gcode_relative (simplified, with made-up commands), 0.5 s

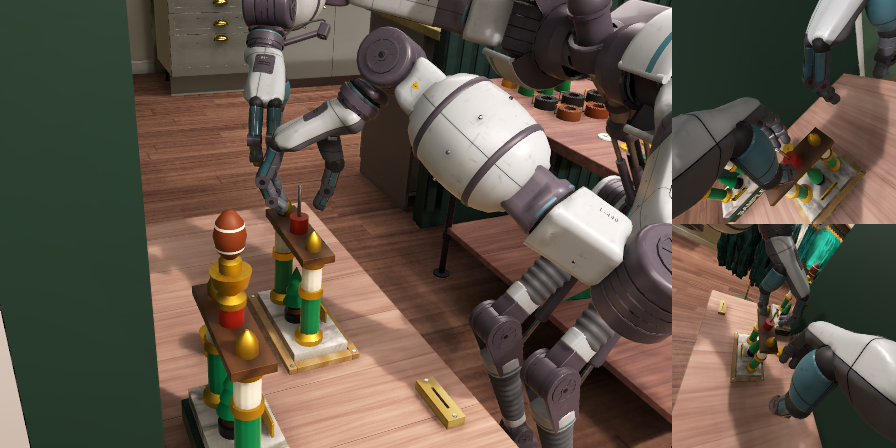R 723 -94 262, -1 0 -100, 50 86 -1, 63, tips 21 16 153, 34 99 155, 9 100 154. L 735 86 249, 2 0 -100, -95 31 -2, 38, tips 21 -30 153, 33 -87 154, 9 -88 155. Base. Camera 1096 944 698, -39 -79 -47, -91 41 6

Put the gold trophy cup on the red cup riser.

T1 G91 G1 X67.7 Y84.4 Z-32.2 A-0.1 B-0.4 C4.6 S63.5
T2 G91 G1 X-14.7 Y53.7 Z47.8 A0.3 B0.7 C-11.3 S38.0
T2 M100 (index) -0.5 1.1 0.0
